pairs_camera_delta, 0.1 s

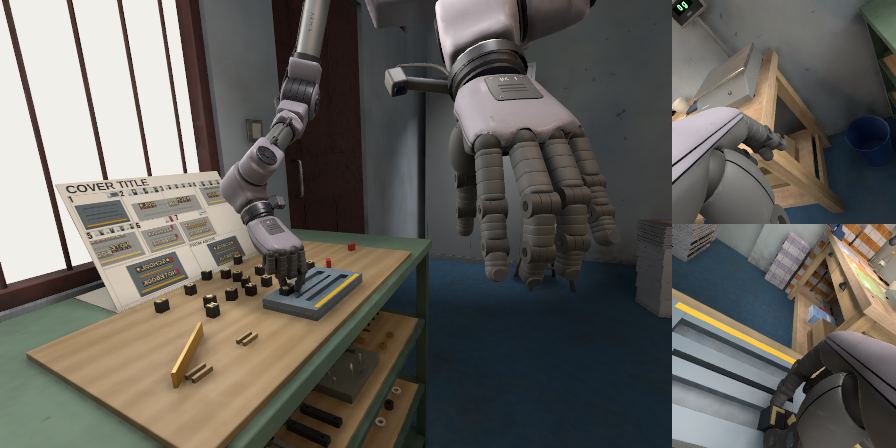R -92 119 630, 6 98 21, 73 10 -68, 9, tips 14 30 124, 22 62 126, 5 45 63, -12 43 56, -28 40 51. L 124 13 265, 5 98 21, 12 -21 97, 96, tips 15 12 123, 26 -105 124, 5 -106 125, -16 -106 122, -40 -102 103. Base. Camera 292, -5 -98 -21

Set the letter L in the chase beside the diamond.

R: position x=-1 y=-16 z=-3 grip=+4 thumb thumb_x=+0 thumb_y=-4 thumb_z=+0 index index_x=+0 index_y=+5 index_z=+0 middle middle_x=+0 middle_y=+0 middle_z=+1 ring ring_x=+0 ring_y=+0 ring_z=+1 little little_x=+0 little_y=+0 little_z=+1 | L: position x=+0 y=+0 z=+0 | base forward=+0 left=+0 turn_left=+0.0
